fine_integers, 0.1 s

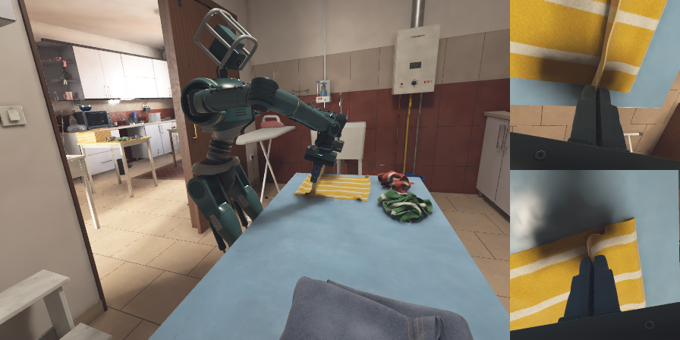R 448 -108 868, -27 0 -96, -96 0 27, 2. L 452 149 870, -27 1 -96, -96 0 27, 2. Base. Camera 638 -1060 1172, -41 88 -25, 91 40 -8
44848,-10839,86839,20745,-20756,-2897,181,45184,14855,87008,20827,-20811,-2957,186,0,0,0

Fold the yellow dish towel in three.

46418,-10866,85071,20340,-20354,-3554,22,46824,14922,85301,20426,-20413,-3625,16,2,5,1
